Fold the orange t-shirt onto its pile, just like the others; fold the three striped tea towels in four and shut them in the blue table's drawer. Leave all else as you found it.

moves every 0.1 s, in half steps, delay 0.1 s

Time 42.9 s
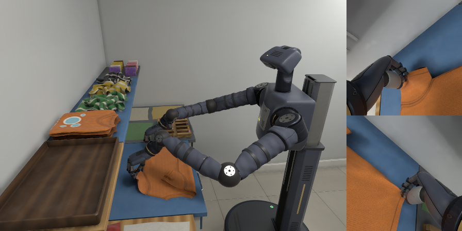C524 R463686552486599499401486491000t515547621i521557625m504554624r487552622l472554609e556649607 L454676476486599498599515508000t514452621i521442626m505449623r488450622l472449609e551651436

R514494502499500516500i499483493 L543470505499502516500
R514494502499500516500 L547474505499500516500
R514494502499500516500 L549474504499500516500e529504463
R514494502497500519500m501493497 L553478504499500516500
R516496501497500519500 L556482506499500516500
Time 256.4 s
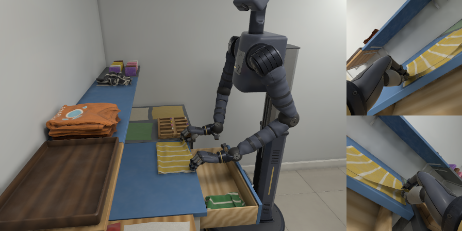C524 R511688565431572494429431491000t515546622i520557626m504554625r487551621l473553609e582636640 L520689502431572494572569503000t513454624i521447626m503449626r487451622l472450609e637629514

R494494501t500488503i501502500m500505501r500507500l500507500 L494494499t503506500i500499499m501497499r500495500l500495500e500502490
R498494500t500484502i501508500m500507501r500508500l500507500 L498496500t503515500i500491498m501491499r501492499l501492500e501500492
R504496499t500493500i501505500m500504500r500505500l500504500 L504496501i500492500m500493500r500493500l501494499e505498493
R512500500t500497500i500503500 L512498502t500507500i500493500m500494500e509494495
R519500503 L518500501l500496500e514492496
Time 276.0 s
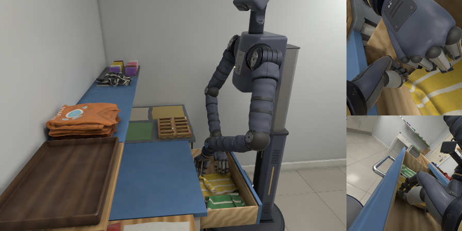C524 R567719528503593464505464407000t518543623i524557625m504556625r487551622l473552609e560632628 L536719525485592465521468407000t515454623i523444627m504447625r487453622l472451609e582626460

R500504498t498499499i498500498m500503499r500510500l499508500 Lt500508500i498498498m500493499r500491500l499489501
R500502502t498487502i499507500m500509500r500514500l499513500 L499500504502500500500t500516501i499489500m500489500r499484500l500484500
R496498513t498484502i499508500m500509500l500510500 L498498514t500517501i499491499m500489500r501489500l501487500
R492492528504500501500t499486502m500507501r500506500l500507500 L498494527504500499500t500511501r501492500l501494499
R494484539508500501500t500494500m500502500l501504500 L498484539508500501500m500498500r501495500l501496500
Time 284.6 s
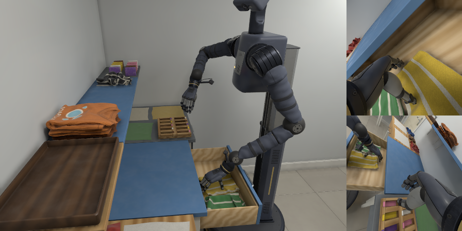C524 R523646587492600499461496408034t515523624i521571625m504571625r487571622l473574609e555579686 L545724501494600496599507508096t515515621i521396625m504396625r487396622l473400605e636630498

L498500500t500494501
Lt501493502
Lt501493502
hold
hold
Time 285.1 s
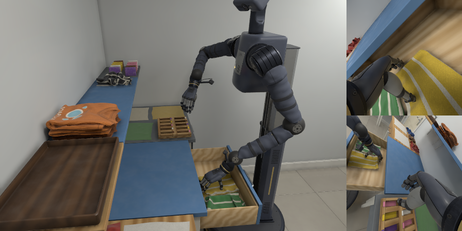C524 R523646587492600499461496408034t515523624i521571625m504571625r487571622l473574609e555579686 L544723501494600496599506508096t515510623i521396625m504396625r487395622l473401605e636630498

hold
Lt500497500
hold
hold
hold
Lt500497501
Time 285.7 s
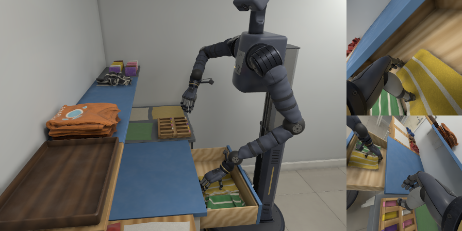C524 R523646587492600499461495408034t515523624i521571625m504571625r487571622l473574609e555579686 L544723501494600496599506508096t515508623i521396625m504396625r487395622l473400605e636630498

hold
Lt501497501
Lt501498501
hold
Lt501498500
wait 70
Lt501498500
hold
hold
hold
Lt502499501
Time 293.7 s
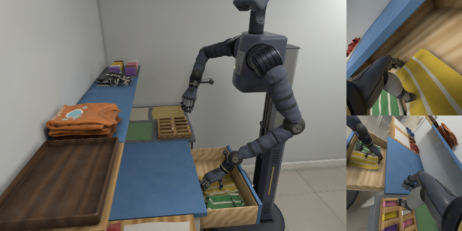C524 R523646587492600499461495408034t515523624i521571625m504571625r487571622l473574609e555579686 L544723501494600496599506508096t516507623i521396625m504396625r487395622l473399604e636630498

hold
hold
hold
hold
hold
Lt501499500
hold
hold
hold
hold
hold
hold
hold
hold
hold
hold
hold
hold
hold
hold
hold
hold
Lt502499500
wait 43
L502494500t500493503i500504501m500503500r500502500l500503502
L502484500t499481503i500514501m500512500r500511500l500510505
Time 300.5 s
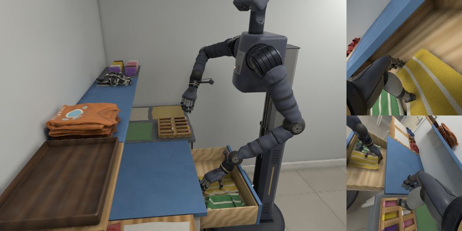C524 R523646587492600499461496408034t515523624i521571625m504571625r487571622l473574609e555579686 L544723501494600496599506508096t516507623i521396625m504396625r487396622l473399604e636630498

L504476499t499484501m500512500
L504474499t499491499i500510499m500512500r500510499l500509503
L506476497t499495499i500509499m500512500r500511500l500510501
L507480491t500491500i500511500m500512500r500512500l500514501
L509482482t500489500i500513500m500512500r500512500l500512500
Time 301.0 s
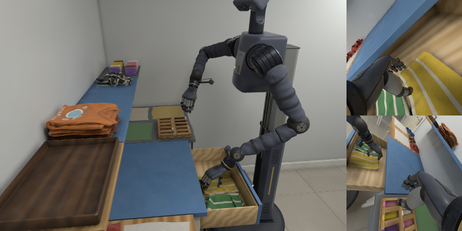C524 R523646587492600499461496408034t515523624i521571625m504571625r487571622l473574609e555579686 L546717500494600496599507508059t515489624i521415625m504415625r487413622l473415609e639628496

L510482476t500495500i500507500r500508500l500503500
L512486472t500494499i500504500m500503500r500508500l500502500
L512488470t500499500i500503500m500503500r500503500l500502500
L512492472t500499500i500502500m500501500r500504500
L512496472500500502500t501487498i500508499m500505499
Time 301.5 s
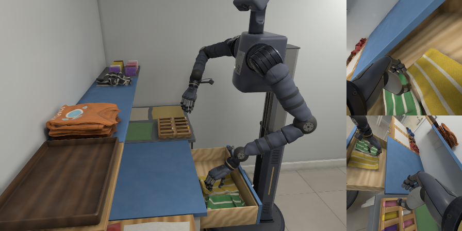C524 R523646587492600499461496408034t515523624i521571625m504571625r487571622l473574609e555579686 L549713493494600496599507508039t515480624i521426625m504425625r487425622l472425609e643624489

L513500470501500504500t500499500i500501500m500502500
L517502467499500506500t500493499i500504500m500503500
L517502467499500508500t499506501i500498501m500500501
L515502467499500506500i500498500
L513502470499500506500m500499500
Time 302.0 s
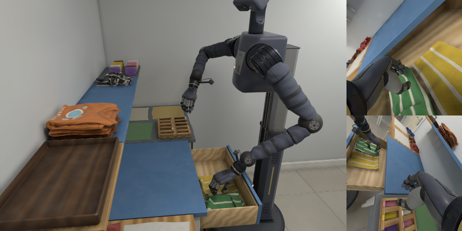C524 R523646587492600499461496408034t515523624i521571625m504571625r487571622l473574609e555579686 L552713484488599496599512508031t515475624i521430626m504428626r487427622l472425609e646621484

L510502476499500506500
L508504485501498504500
L505508491501498504500
L502516498
L500522500
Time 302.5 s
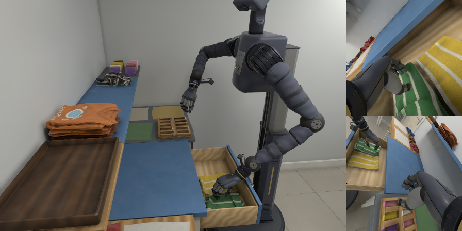C524 R523646587492600499461496408034t515523624i521571625m504571625r487571622l473574609e555579686 L554714479484599496598517509035t515478624i521428625m504428625r487427622l472425609e647620484

L500520500
L500516500
L500510500
hold
hold
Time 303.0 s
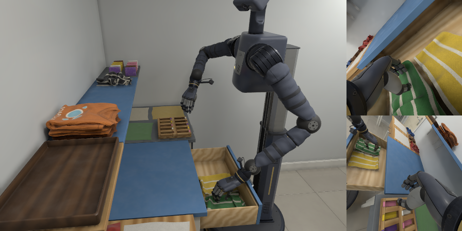C524 R523646587492600499461496408034t515523624i521571625m504571625r487571622l473574609e555579686 L554719479484599495598517509036t515478624i521428625m504428625r487427622l472425609e645622486

L500500500
L500506500
L500510500
L500508500
hold
L500502500
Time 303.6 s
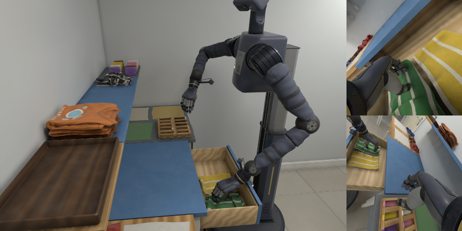C524 R523646587492600499461496408034t515523624i521571625m504571625r487571622l473574609e555579686 L554720479484599495598517509036t515478624i521428625m504428625r487427622l472425609e644623486

Lt500503500i500498500m500498500r500498500l500498500
L496502501500500498500
L494504499t501504500i500496500m500497500r500496500l500496500
L494504499499500496500t501503500i500496500m500496500r500496500
L494504499501500496500t500503500l500497500
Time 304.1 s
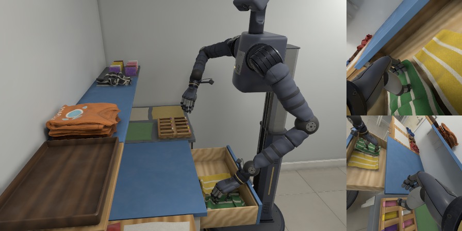C524 R523646587492600499461496408034t515523624i521571625m504571625r487571622l473574609e555579686 L554721479485599495598515509042t515482624i521425625m504425625r487424622l472422609e643623486

L492502499502502498500t500504500i500496500m500496500r500496500l500496500
L494502499499500496500m500497500
L496502499499500496500t500505500i500495500m500495500r500495500l500495500
L494502501i500497500m500497500r500497500l500497500
L494502499502500498500t500505500i500495500m500495500r500495500l500495500
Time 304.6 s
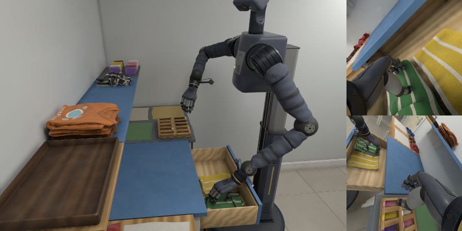C524 R523646587492600499461496408034t515523624i521571625m504571625r487571622l473574609e555579686 L552722479488599495599512508054t515487624i521419625m504419625r487418622l472416609e641624483

L494502499i500497500m500497500r500497500l500497500
L494502499500500498500t500505500i500495500m500495500r500495500l500496499
L494502499
L494502499500500498500t500505500i500495500m500495500r500495500l501498499
L494504499l501500500
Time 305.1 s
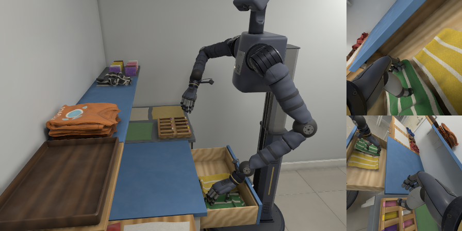C524 R523646587492600499461496408034t515523624i521571625m504571625r487571622l473574609e555579686 L550723479490599496599510509066t515494625i521413625m504413625r487412622l472410609e639625482

L494504499t500506500i500494500m500495500r500495500l501498500
L494504501500500498500
L494504501t500508500i500494500m500494500r500495500l500495498
L494504499l499495498
L496502499502500500500t501510499i500495500m500494500r500495500l499493497
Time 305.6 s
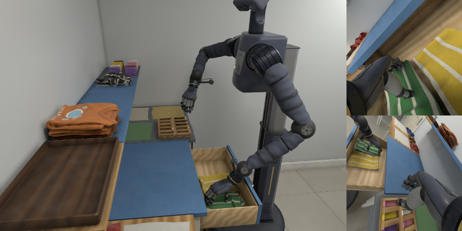C524 R523646587492600499461495408034t515523624i521571625m504571625r487571622l473574609e555579686 L548723479491600496599509509080t514500625i521405625m504406626r487405622l473406607e637626481

L498502498t501510499i500494500m500493500r500495500l499495498
L496504499500500500500t501511497i500493499m500492499r500495500l500496498
L494502499t501509497i500493498m500491499r500495500l500496498
L494502499500500498500t501508497i500494498m500490499r500496500
L494502499i500495498
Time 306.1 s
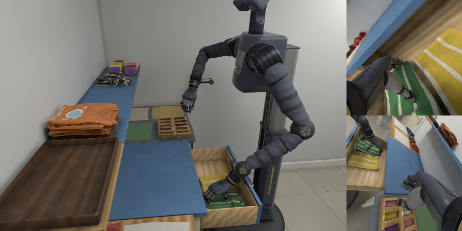C524 R523646587492600499461496408034t515523624i521571625m504571625r487571622l473574609e555579686 L547723479492600496599508509096t515513622i521396624m504396625r487397622l472398604e636626479

Lt500502499m500499500
Lt500499501i499500500m500503501
Lt500498501i500502501m500504501
Lt500497501i500503501
Lt500496501i500502501
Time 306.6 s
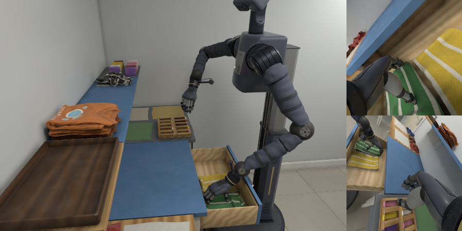C524 R523646587492600499461496408034t515523624i521571625m504571625r487571622l473574609e555579686 L546723479493600496599507509096t516516622i521394624m504395625r487396622l472397603e635626479

Lt500495501
Lt499495501
hold
Lt499496501
Lt500496501
Lt500496501
hold
Lt501497500
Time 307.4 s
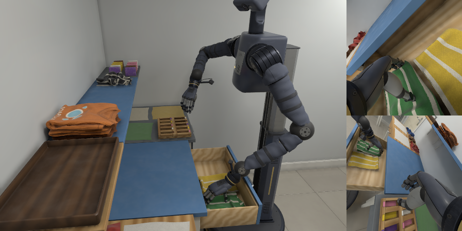C524 R523646587492600499461496408034t515523624i521571625m504571625r487571622l473574609e555579686 L546723479493600496599507509096t515509623i521396624m504395626r487396622l472397603e635626479

hold
hold
hold
Lt500498501
hold
hold
hold
Lt501499500
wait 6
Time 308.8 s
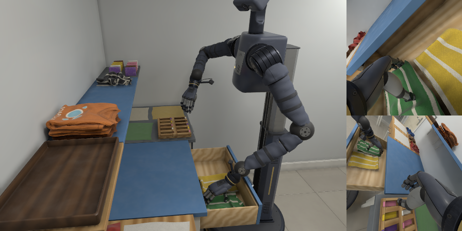C524 R523646587492600499461496408034t515523624i521571625m504571625r487571622l473574609e555579686 L546723479493600496599507509096t515507623i521396624m504395626r487396622l472397603e635626479

Lt501498501
hold
hold
Lt501499500
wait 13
Lt500498500
hold
hold
Lt500498501
hold
Lt501498501
hold
Lt501499500
hold
hold
hold
hold
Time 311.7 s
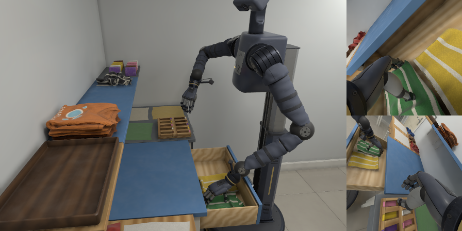C524 R523646587492600499461496408034t515523624i521571625m504571625r487571622l473574609e555579686 L546723479493600496599507509096t516507623i521396624m504395626r487396622l472397603e635626479

hold
Rt500499500i500501500m500501500r500501500l500501500 L500496500
R498498502t500497500i500503500m500503500r500503500l500503500 L504476501
R494498503 L509450503t500492503i500507501m500504500r500503500l500503502
R491496505 L511424508501506504500t499484502i500515501m500511500r500511500l500509504
R485494508500500502500 L508408515501512508500t499487500i500513500m500511499l500509504
R479494511 L503404522502514510500t499494499i500511500m500511500r500510499l500507503
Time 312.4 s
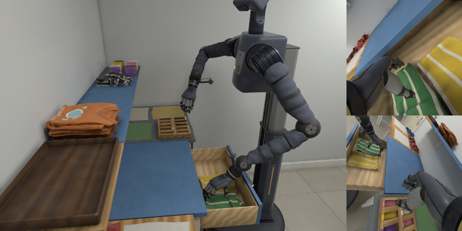C524 R522646588492600499461496408039t515520624i521574625m504574625r487574622l473576609e555578686 L548715479493600496599508508088t516502625i521401625m504398626r487398622l472399604e641621475

R476492514501500504500 L498408527501514508500t500496499i500511500m500512500r500511500l501509502
R472490516499502504500 L484414529501516508500i500505500m500512500r500511500l501510502
R467490519499502504500 L466418530499516506500t500497500i500504500m500505500r500505500l500508501
R465490522499502504500 L448424532497516507500t500497500i500503500m500504500r500505500l500504500
R463486524497502505500 L432428533497516507500t500497500
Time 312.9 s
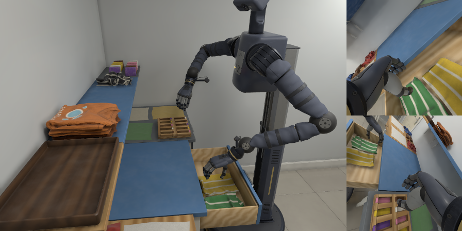C524 R515643592488599499460494408039t515520624i521574625m504574625r487574622l473576609e556575687 L545688487484599498598516493056t515489625i521418625m504418625r487417622l473416609e646611465

R459486525497500507500 L427434536497516507500t500501500i501500500m499500500
R459484525497500507500 L429440537499516506500t500490499i500506500m500503500
R460482528497502505500e503476504 L429444539499516506500t500498500i500501500m500501500
R458482529499502504500e503478506 L428448542501516504500t500492499i500504499m500503499
R456480529499500504500 L426450544501516504500t500503500i500497500m500499500
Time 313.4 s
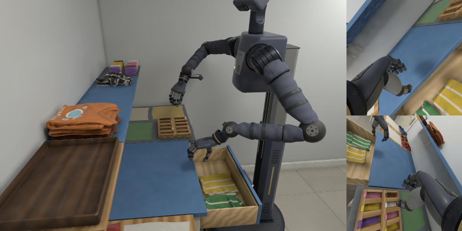C524 R504639599483598496460489409039t515520624i521574625m504574625r487574622l473576609e558570689 L525670497478597499595522478045t515483624i521423626m504421625r487420622l473418609e629616456

R454478531497500505500 L424454546501516506500m500499500
R455476533497500505500 L425454548501516506500
R454474531497500507500 L427452550501516504500
R456474531497502507500 L431450551501516504500
R458474531497502505500 L435448551501516506500
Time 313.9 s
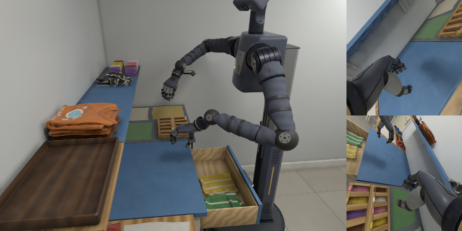C524 R491633608478597493460485409039t515520624i521574625m504574625r487574622l473576609e560566690 L504656511474596503590525463050t515485624i521421626m504420625r487420622l473418609e604623454

R460472528497502505500 L441444552501516508500
R460470527497502505500 L445442553501516508500
R460468527496502503500 L448440557501514508500
R462466526496500503500 L448438557501514508500
R462464526495500505500 L450436556501514506500
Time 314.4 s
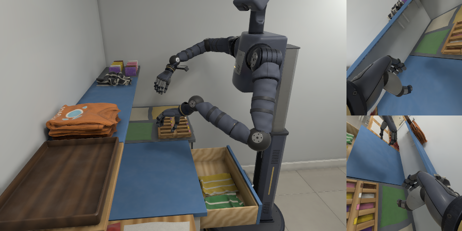C524 R479624616475596491459481411039t515520624i521574625m504574625r487574622l473576609e560565691 L488641526468595507581531451050t515485624i521421626m504420625r487420622l473418609e580626460

R464464526495502505500 L452434558501514506500
R464464526497502505500 L455434560499516508500
R464462526496502503500 L457434559499516508500
R464460526494502503500 L459434559501514508500
R464458526495502505500e489490496 L459434561501514508500
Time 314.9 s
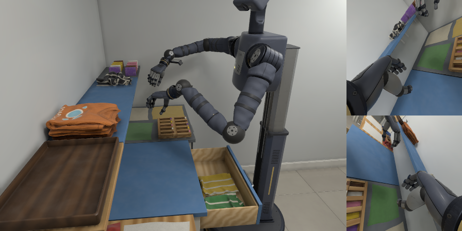C524 R469614623471595487459475412039t515520624i521574625m504574625r487574622l473576609e559565690 L474623543464592511571535439050t515485624i521421626m504420625r487420622l473418609e557622470

R466454526495500505500 L463430562501512506500
R468450527495500505500 L467426564503512506500
R470450527495500505500 L470426565503512506500
R470448527495500507500 L468428566501510506500
R464454526495500507500 L466438566501510506500e441446539
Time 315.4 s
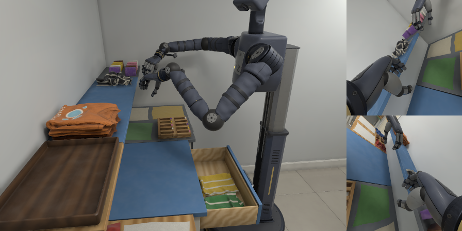C524 R460603630467593482460469414039t515520624i521574625m504574625r487574622l473576609e556563689 L465605559461590517562540432050t515485624i521421626m504420625r487420622l473418609e539613483

R457462525495500505500 L459452563501512506500e444430515
R450472520495500505500 L449466552501510506500e451432512
R446480515495500505500 L442478541501508506500e463448524
R451488510496502503500 L446488533501506504500
R460492506496502503500 L457492523501506504500
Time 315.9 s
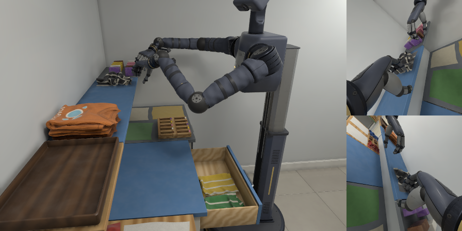C524 R447591637462590477462462416039t515520624i521574625m504574625r487574622l473576609e548563684 L452591577458588521552543426050t515485624i521420626m504420625r487420622l473418609e524596491

R478496503 L478496512
hold
R502498500
hold
hold
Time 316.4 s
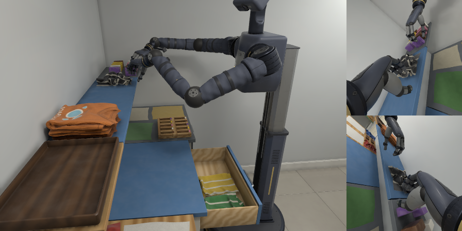C524 R441590638461589476462460417039t515520624i521574625m504574625r487574622l473576609e544563681 L446590581457587522549543425050t515485624i521420626m504420625r487420622l473418609e522593495

hold
hold
R500500502
hold
R500500500
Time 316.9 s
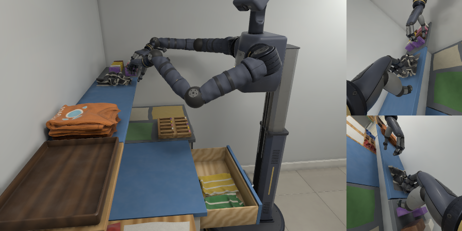C524 R441591638461589476462460417039t515520624i521574625m504574625r487574622l473576609e544563681 L446590581457587522549544425050t515485624i521420626m504420625r487420622l473418609e522593495

hold
hold
R498498488498504500500t500492500i500508500m500508500r500508500l500508500 L494498511500496500500t500507500i500494500m500494500r500494500l500497501
R497496478496510501500t500489500i500511500m500511500r500511500l500511500e507494505 L485496523502494502500
R492494473494516503500e503488506 L481494531503492504500t500505500l500497500
R487494470492518503500e505496503 L477494536503490504500l500497499
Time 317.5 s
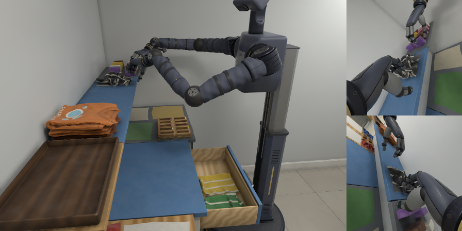C524 R440590636460588476459459419052t515513624i521581625m504581625r487581622l472584610e544563681 L444590583456587522551544426059t515490624i521416626m504416625r487416622l473415610e522592498

R485496466492518501500l500501500e498498498 L475494536505490503500
R481498467492520501500 L475496532505490505500
R479498469492520503500 L476498526503490506500e494484527
R478500473494520501500 L477498524503490504500e491474520
R472500476494520501500 L477500522503490504500e490472516
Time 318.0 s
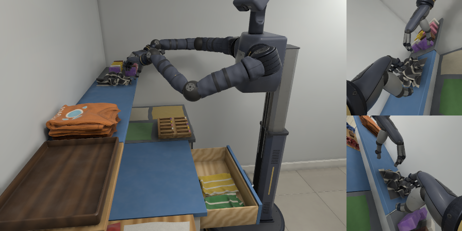C524 R435589627454586478446453431061t515509624i521585625m504585625r487585622l472588609e544561681 L437588592451585520556548433062t515492624i521415626m504415625r487414622l472412609e520589508

R468502477492520501500 L477502522503492504500e490472516
R462506480492522499500 L476502518502492502500e492472515
R459508482494522499500 L478502516504492501500e494476515
R463508482494520501500 L482504513504494501500e496482515
R467510483494516501500 L483506511502494502500e496482515
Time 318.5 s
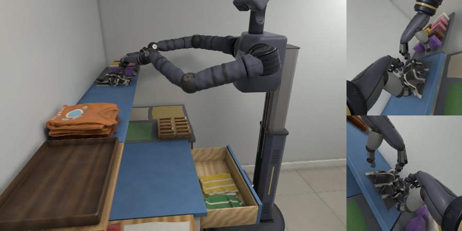C524 R425591622450585481433449446061t515509624i521585625m504585625r487585622l472588609e537556676 L431589598448583518560551439062t515492624i521415626m504415625r487414622l472412609e518581513

R474516488498510500500 L487506510e498486512
R481522493500504500500 L491508507e499490508
R485522494 L492508503e498490502
R490520498 L494506503e498490500
R495512497
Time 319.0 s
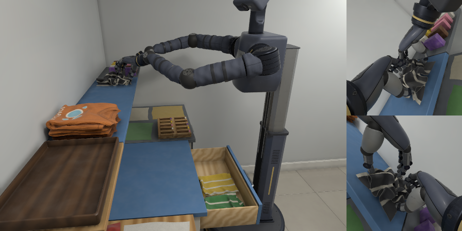C524 R418595619449584483429447453061t515509624i521585625m504585625r487585622l472588609e532555670 L427591600447583518562552441062t515492624i521415626m504415625r487414622l472412609e517578515

hold
hold
hold
hold
hold
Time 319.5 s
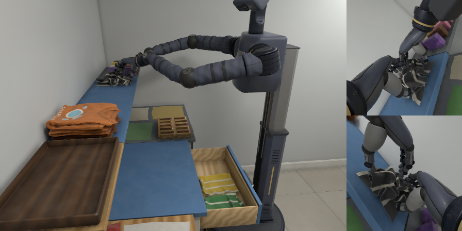C524 R418597618449584483429447453061t515509624i521585625m504585625r487585622l472588609e531556669 L427591600447583518562552441062t515492624i521415626m504415625r487414622l472412609e517577516

R500498500
hold
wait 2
L507498495
L515498490e496500476
L517504489e498498472
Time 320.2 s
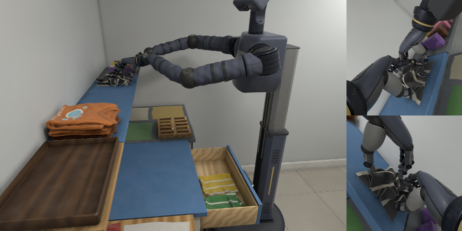C524 R418597619449584483429447453061t515509624i521585625m504585625r487585622l472588609e531556669 L428591600447583518562552441062t515492624i521415626m504415625r487414622l472412609e517577515

L515508490e499502478
L509514495e500500484
L504520497e498498490
L498518500e499498496
L494516499e500498500
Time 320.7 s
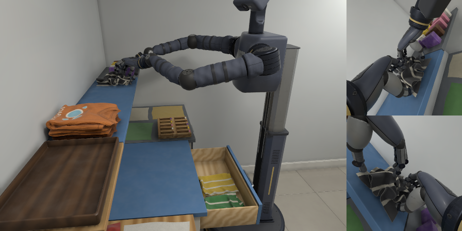C524 R418597618449584484429447453061t515509624i521585625m504585625r487585622l472588609e531556669 L430594598447583518562552441062t515492624i521415626m504415625r487414622l472412609e516577509

L494512499e498494502
L494508499e496488503
L492504499e497488505
L494504499e498492502
Le498494500
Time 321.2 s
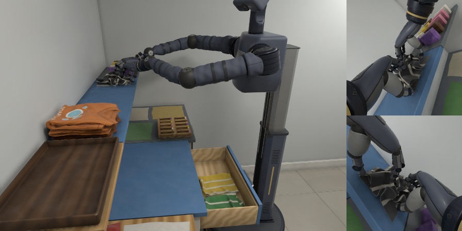C524 R418597618449584484429447453061t515509624i521585625m504585625r487585622l472588609e531556669 L428597598447583518562552441062t515492624i521415626m504415625r487414622l472412609e516575510

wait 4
L500500498
hold
hold
hold
R500504500 L498502500
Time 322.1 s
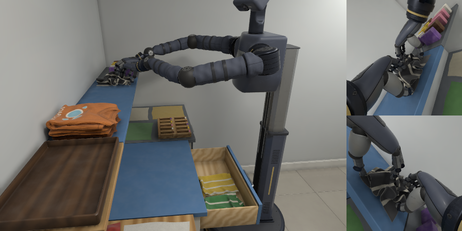C524 R418597618449584483429447453061t515509624i521585625m504585625r487585622l472588609e531556669 L428598597447583518562552441062t515491624i521415626m504415625r487414622l472412609e516574509

R500510498 L498504500
R500512498 L498506500t500501500
R500508500
R498508502t501499500
R498508500t501498500
